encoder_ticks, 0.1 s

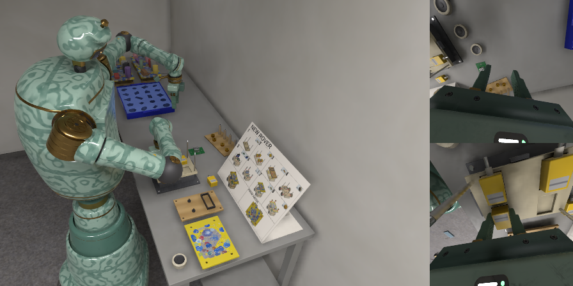R joints 67 1 -97 99 99 -119 -145, 311 39 82, 4 -14 -99, 96 26 1, 33. L joints 106 80 -108 122 117 -99 57, 372 371 225, 1 0 -100, 26 96 0, 45. Torso joints 367. Base. Camera 326 -1008 1008, 15 79 -59, 99 -14 6
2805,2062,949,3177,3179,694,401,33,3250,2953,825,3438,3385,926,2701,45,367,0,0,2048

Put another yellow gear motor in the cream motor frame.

2801,2063,949,3174,3173,697,396,20,3250,2953,825,3438,3385,926,2701,45,367,0,0,2048
